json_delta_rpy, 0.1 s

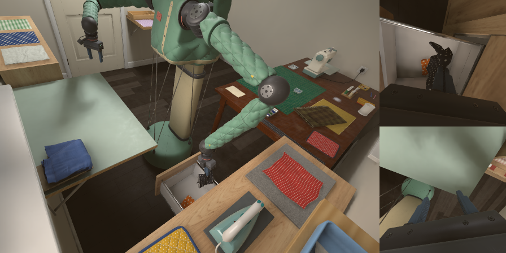R 496 -251 1012, -1 0 -100, 59 -81 0, 66. L 205 689 636, -1 33 -94, -2 94 33, 3. Base. Camera 837 1038 1663, -53 -50 -69, -78 61 16

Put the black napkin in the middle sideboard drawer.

{"right": {"position": {"x": -0.6, "y": 0.2, "z": -0.1}, "rotation": {"roll": 0.0, "pitch": 0.0, "yaw": -0.2}}, "left": {"position": {"x": -0.3, "y": 0.5, "z": -4.5}, "rotation": {"roll": 0.3, "pitch": -0.1, "yaw": 0.0}, "grip": 0.00}}
